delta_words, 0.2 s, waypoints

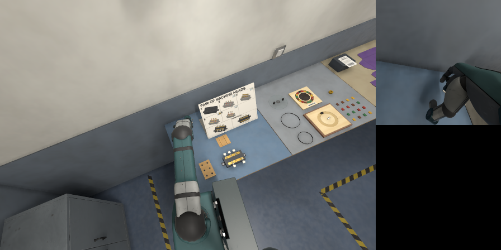R -174 1171 662, -21 98 4, 19 0 98, 34, tips 15 13 109, 15 81 110, 7 44 74. Base. Camera 1205, -12 87 49, 99 13 0

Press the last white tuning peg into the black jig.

R right 13 down 5 away 15 cw 2 tipleft 1 open 1t499500500i500500500m500500499 B500500500
